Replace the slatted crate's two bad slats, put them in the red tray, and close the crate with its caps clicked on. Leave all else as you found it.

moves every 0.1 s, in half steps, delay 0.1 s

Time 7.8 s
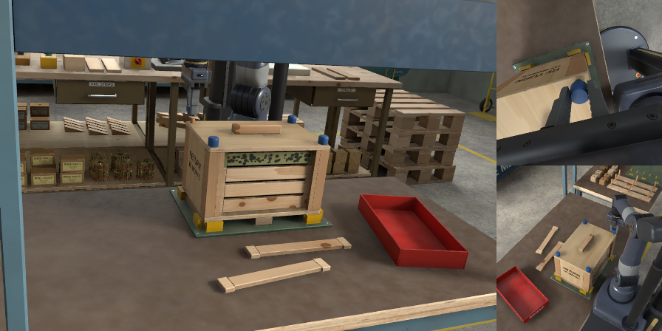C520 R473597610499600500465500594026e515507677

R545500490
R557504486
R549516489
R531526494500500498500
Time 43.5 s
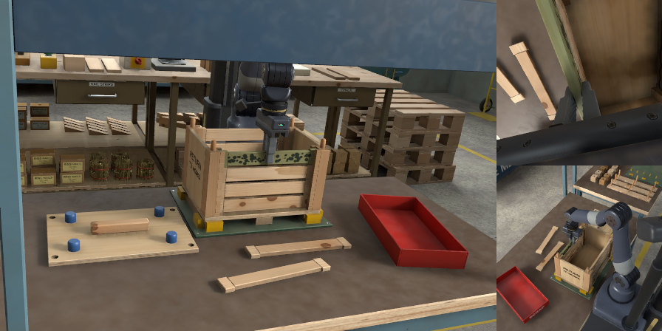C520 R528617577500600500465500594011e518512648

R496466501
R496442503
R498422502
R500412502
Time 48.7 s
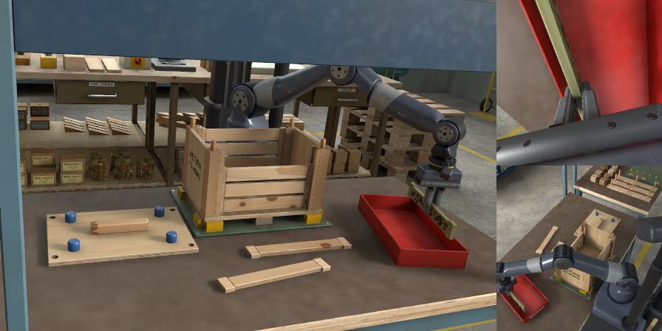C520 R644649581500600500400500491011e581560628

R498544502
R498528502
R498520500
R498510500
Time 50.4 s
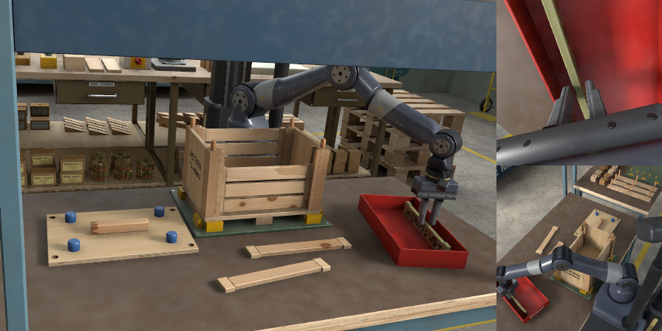C520 R642648580500600500400500492022e578556628

R432468477500534500500
R420478472500536500500
R413482469500536500500
R411484470500538500500
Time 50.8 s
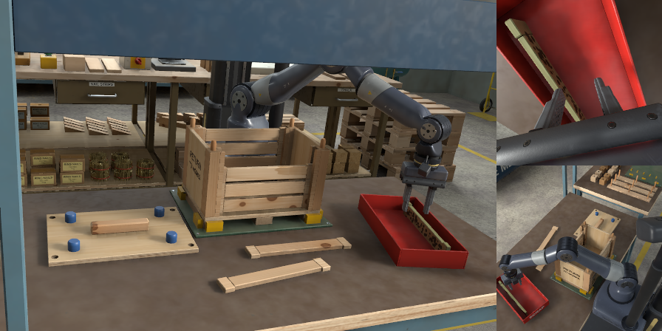C520 R627641575500600500401500516055e569546626

R413484471500538500500
R411484472500538500500
R413484471500536500500
R413484469500538500500
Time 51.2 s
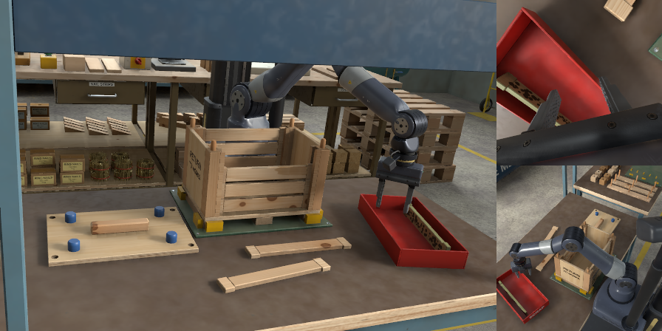C520 R609638568501600500410500543060e558538624

R413484469500538502500
R413484471500536502500
R413484471500536500500
R413484471500536500500
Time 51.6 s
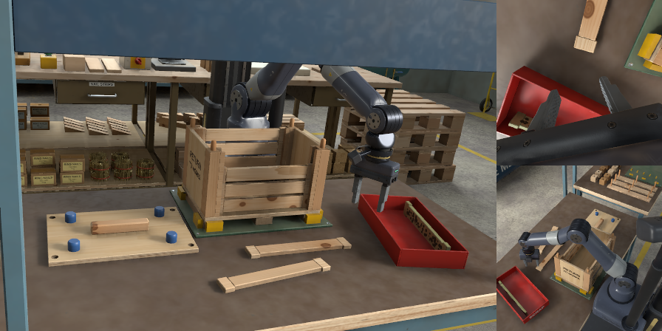C520 R590635561500600500426500567060e548534622

R415484471500536500500
R413484471500538502500
R415484471500536502500
R420486472500534500500
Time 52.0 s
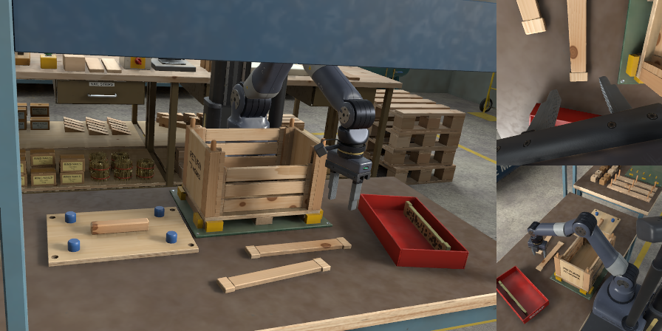C520 R572632554500600500447500585060e539531621

R432488477500528500500
R451492484498520500500
R475494491498512500500
hold
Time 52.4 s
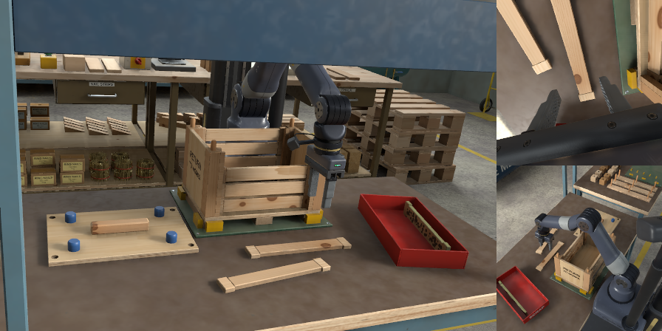C520 R559630549501600500464500593060e534531620

R498498500
hold
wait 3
R502498502
hold
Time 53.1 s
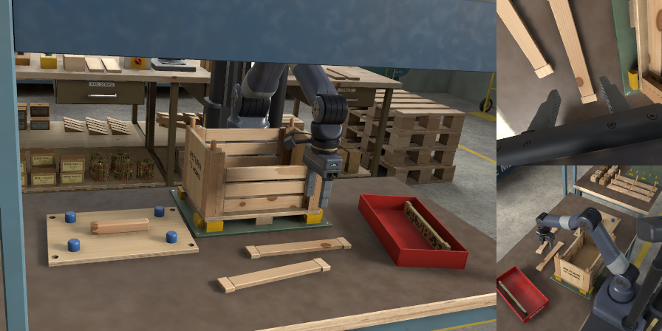C520 R559630549500600500465500594060e534531620

hold
R498500502
hold
R498500502500500500492
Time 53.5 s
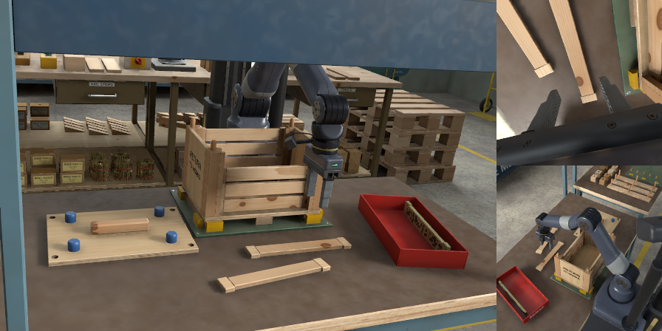C520 R559630549500600500465500594060e534531620

R494510499
R488526498
R477550493
R470570490
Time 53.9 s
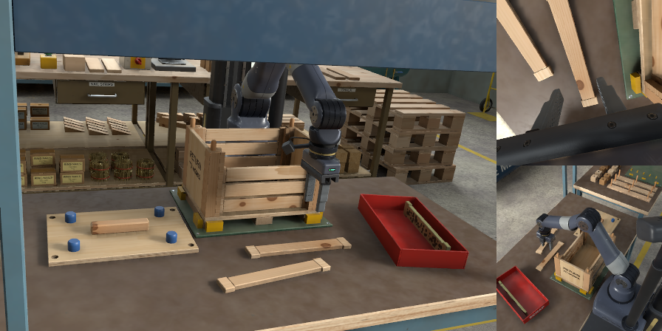C520 R557636548500600500465500594052e534533617

R470586490
R477592493
R486580498
R494564501
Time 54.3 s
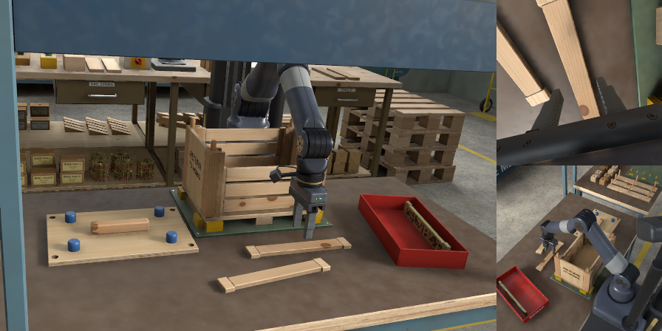C520 R552655546500600500465500594052e533542609

R500542500
R500528502
R500512502
hold
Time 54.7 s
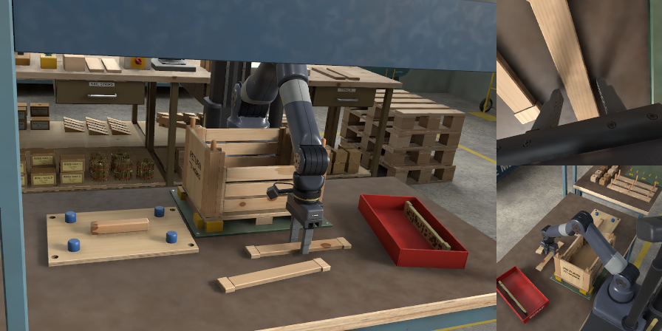C520 R552662546500600500465500594052e534545606

hold
R498498500500500500470
hold
hold
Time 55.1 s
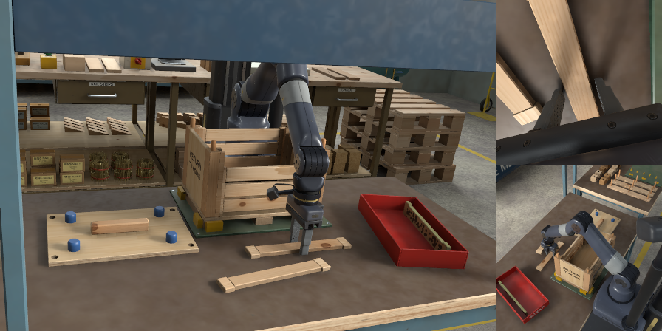C520 R552662546500600500465500594039e534546606

hold
hold
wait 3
R500482502
R504464503
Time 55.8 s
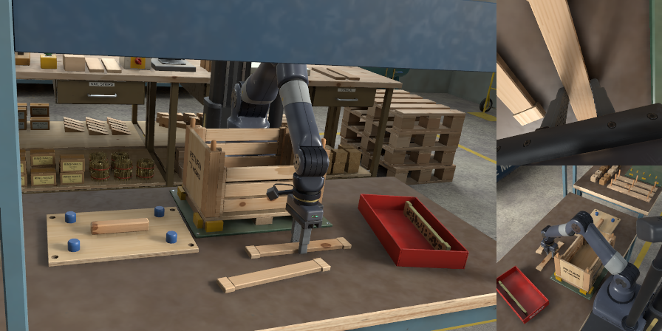C520 R552661546500600500465500594035e534545606

R521442509500502500500
R542430514500504500500
R570434523500508500500
R589450530500510500500
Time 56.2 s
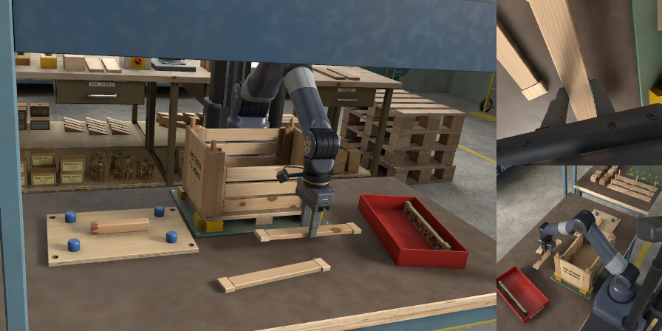C520 R561648549500600500468500595035e537538613

R599466533500510500500
R602476537500510500500
R600484539502510500500
R602488541500512498500
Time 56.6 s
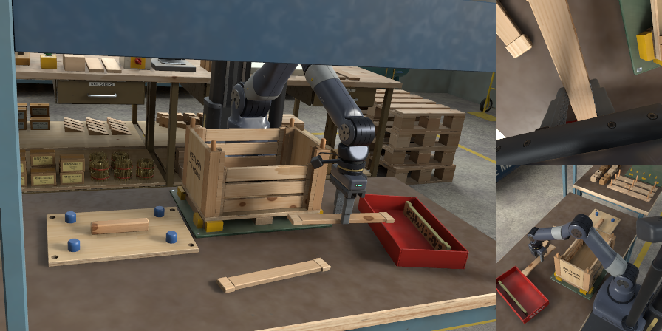C520 R583642557500600500475500597035e548537619

R598492541500512498500
R601492543500510500500
R601492543500510500500
R601492543500510498500
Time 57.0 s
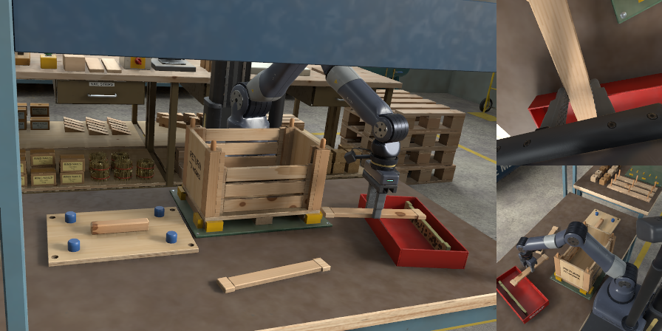C520 R605641566499600500484500599035e559540623

R594494540500510498500
R583500535502510500500
R558510525502508500500
R530520512
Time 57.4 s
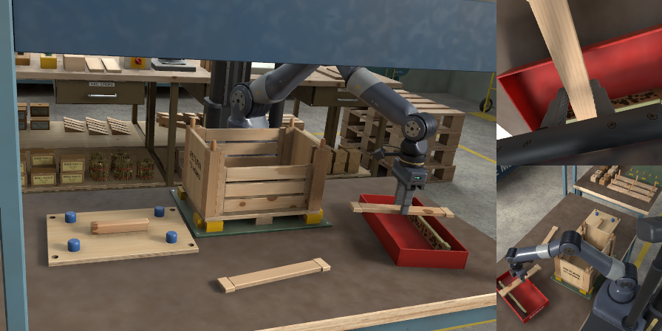C520 R623642573499600500491500600035e568546626

R513524506
R507528505
R502528502
R498522500
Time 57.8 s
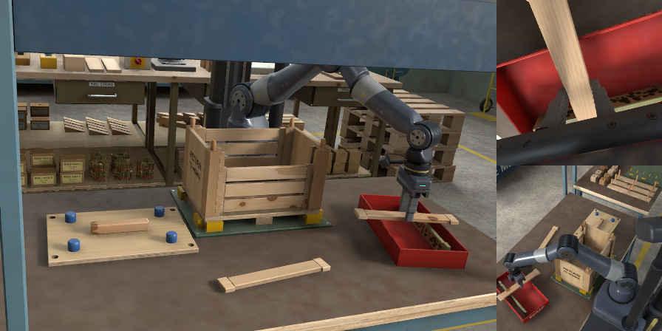C520 R626648574500600501491499600035e571549625

R496510501
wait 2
R498498502
hold
R498498500498500500511
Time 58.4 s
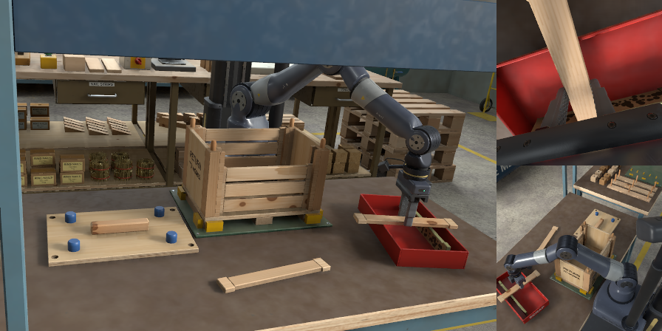C520 R626650574500600500491500600035e571550625

R496498501
R496498503500500500500
hold
R498490500500500500509
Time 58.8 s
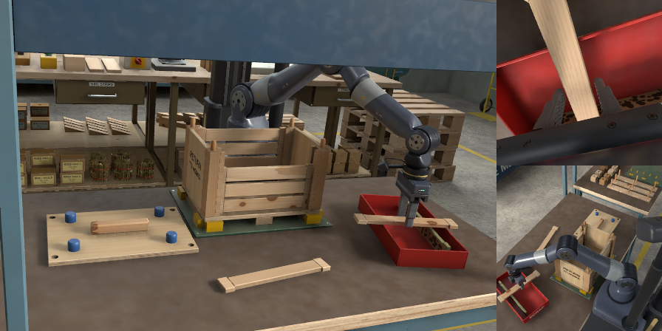C520 R626649574500600500491500600046e571550625

R498478500
R495462505498500500527
R489450512496502501500
R487454512488502502500
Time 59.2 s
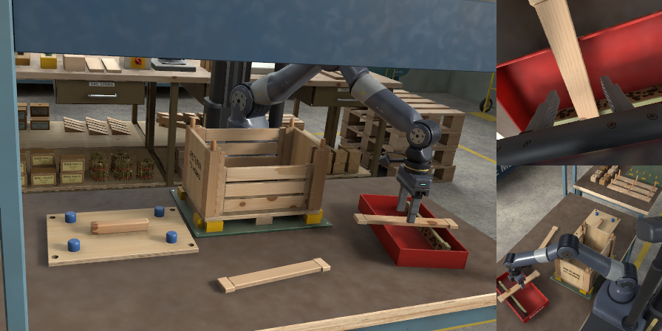C520 R625642575500600498492502600073e569545627

R487472508477504507500
R487486506469506508500
R485490508465506509500
R483492510463506509500
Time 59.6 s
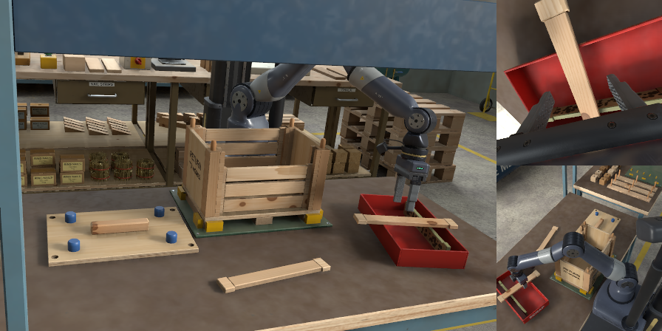C520 R622638577494597478495522597081e568538635

R481492511463506509500
R481492511465506509500
R482494513467506509500
R480494515465508511500
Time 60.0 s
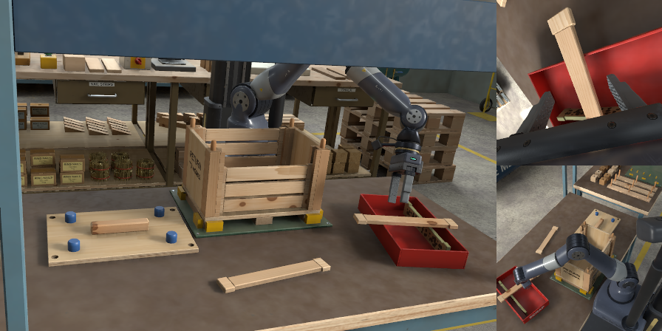C520 R619637579487588453497547588081e569534642

R480492513465508509500
R482492513465506509500
R482492515465506509500
R482492515465506509500
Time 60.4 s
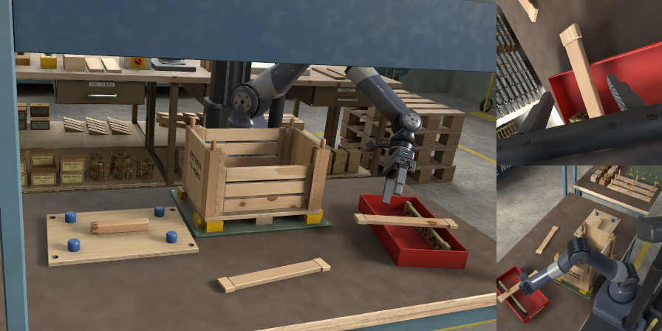C520 R615636582479571433497568573081e573535648

R482492515467506509500
R485492512473504508500
R491494507480504505500
R493496505490502501500
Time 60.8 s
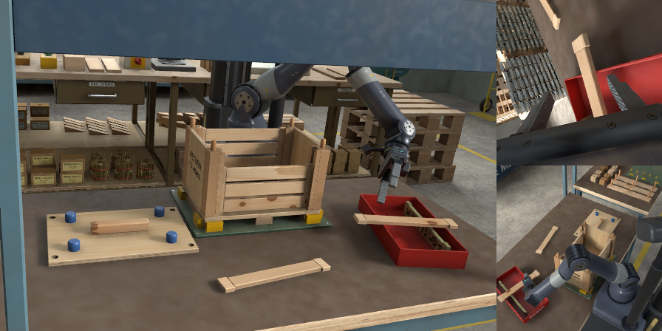C520 R612635584473555421495581558081e577537651

hold
hold
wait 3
R496500499
hold
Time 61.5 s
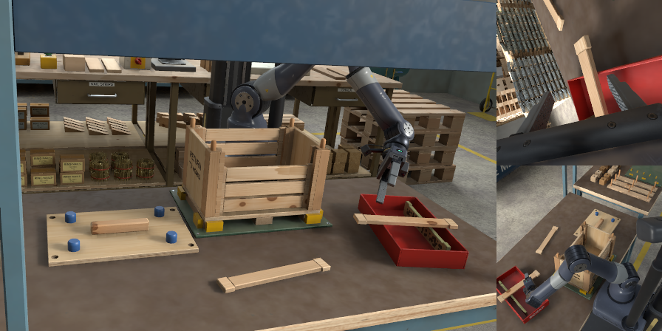C520 R612635585473554420495582557081e578537651

hold
hold
R504500497500498498500
R513504494499492494500
R527508488501484490500
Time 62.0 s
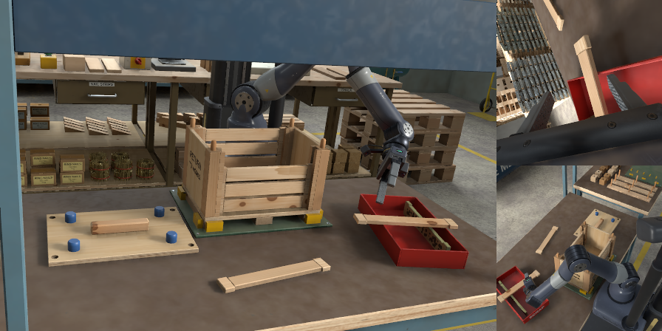C520 R613635584475554420495582557081e578537651

R536512485502476484500
R540514482501472480500
R539516479501472480500
R533518475500478484500
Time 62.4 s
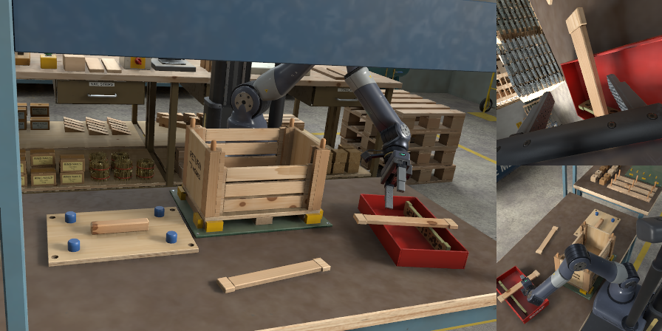C520 R621638581496557418495582557081e576537649

R527522472501486490500
R517526463501492496500
R508528457
R503524461
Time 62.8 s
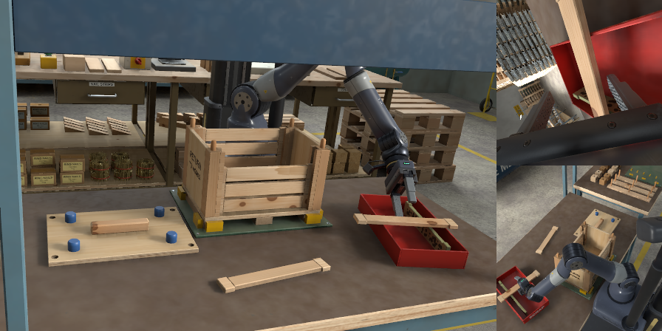C520 R626644574507558419495582557081e578542643

R500518472
R498508486
R497502496
hold
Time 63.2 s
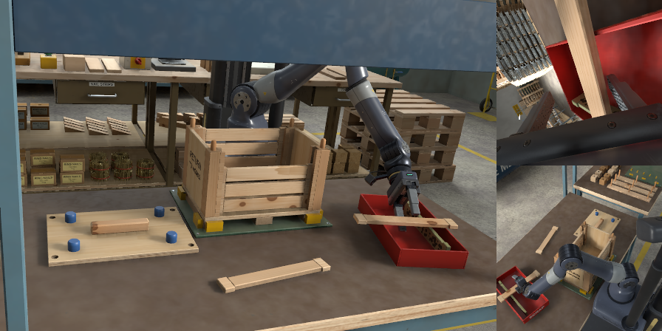C520 R627647568507558419495582557081e579545641

R498498500500500498460
R498498502500500498460
R498498502500500500460
R498498500500500500460
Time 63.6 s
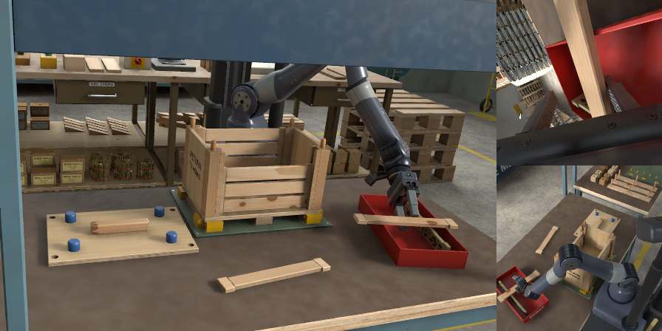C520 R627648569507558419495582557063e579545641

R498498500500500500460
R498498500500500500460
R498498502500500500460
hold
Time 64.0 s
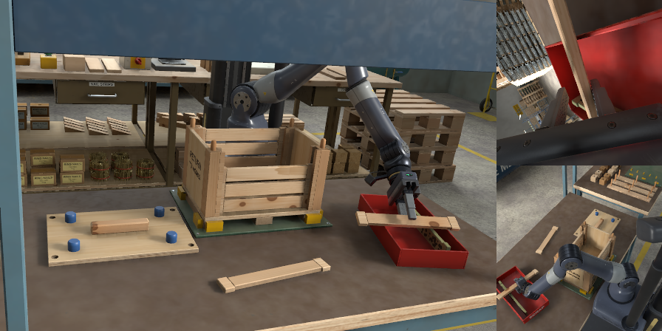C520 R627647568507558419495582557027e579545641

hold
hold
hold
hold
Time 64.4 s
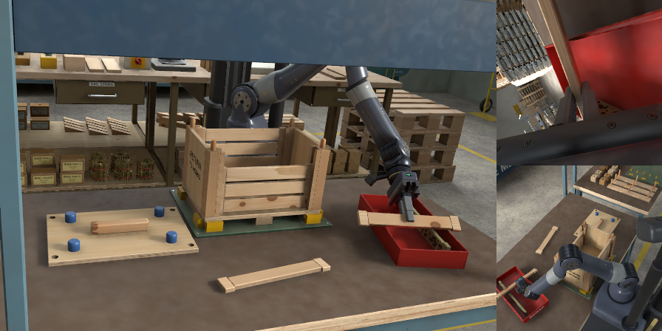C520 R627648569507558419495582557011e579545641

hold
hold
hold
R498496500
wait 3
R498482502
R496464503
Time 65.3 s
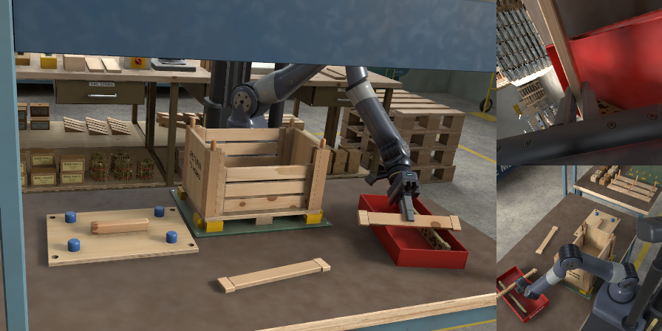C520 R627646569507558419495582557011e578544641

R486442502502500500500
R472424502506498501500
R454416504512496502500
R438416506517496504500
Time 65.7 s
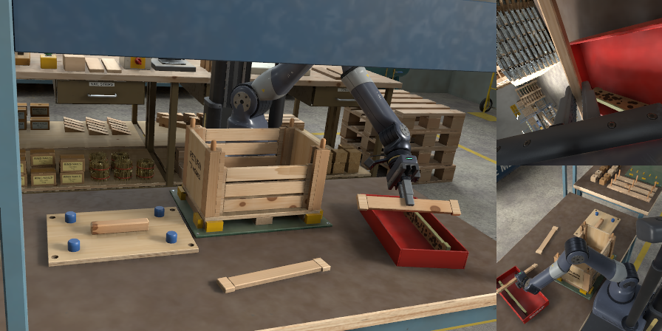C520 R622631569508562422493579561011e568532644

R428418508519496504500
R424418508521496503500
R422422508521494503500
R420428509523494503500
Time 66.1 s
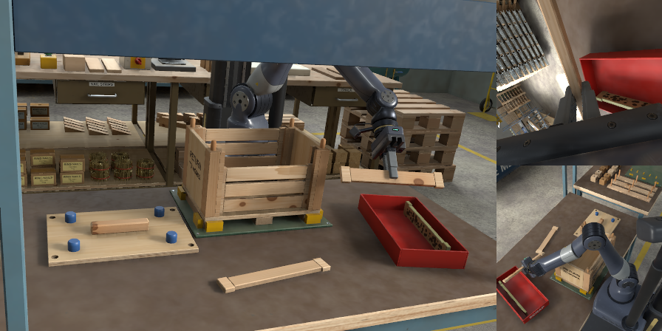C520 R606614570509572432489569571011e549518651

R416434507523494505500
R412438508525492505500
R409442510527492504500
R407448513527492504500
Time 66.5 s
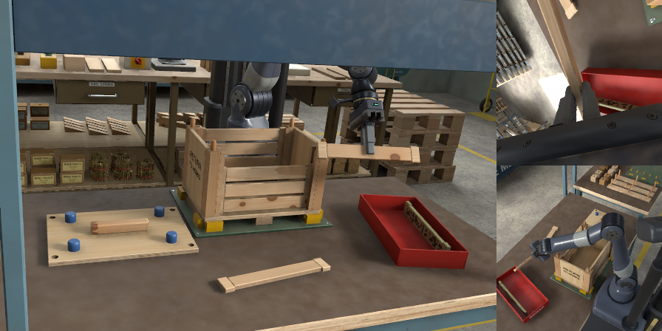C520 R587600572510584446483555582011e532511659

R405456513527492504500
R401464511529492506500
R397472512529490506500
R393480512531490506500
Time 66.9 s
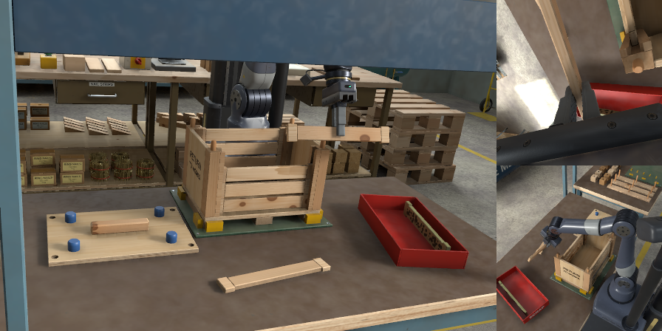C520 R566592574510593465476536590011e522508664

R391490513531492506500
R388494511531492506500
R386498511531490508500
R390500511531490508500
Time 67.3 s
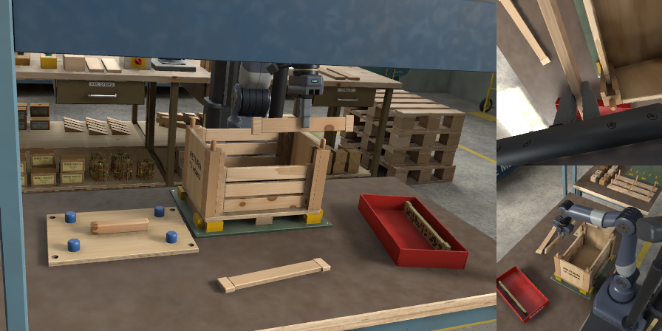C520 R542590576508599488468514594011e519508662

R415514510525494505500
R438532506517496504500
R468544504
R490550501
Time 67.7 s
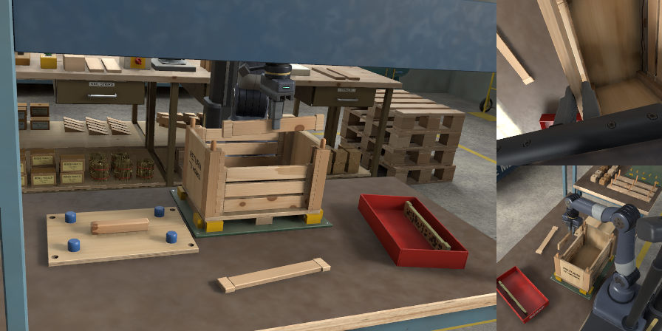C520 R529596577505600501465501594011e517510656

R498544502500500502500
R498532500
R494516499
R492506497
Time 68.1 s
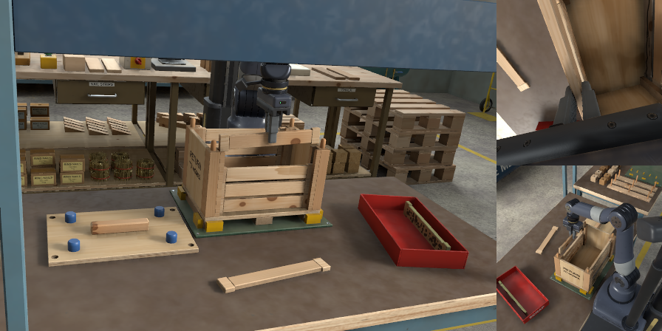C520 R528603577505600501465500594011e517510654

R492506497500500502500
R492510497499500506500
R494516499497500510500
R496520501495500511500
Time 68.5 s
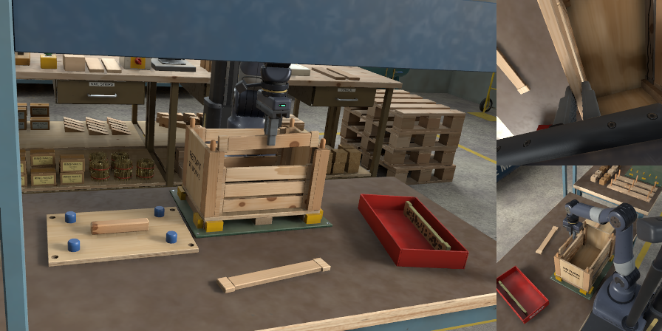C520 R528605577500600500465500594011e518510653

R498520500497500506500
R498518502
R498512502
hold
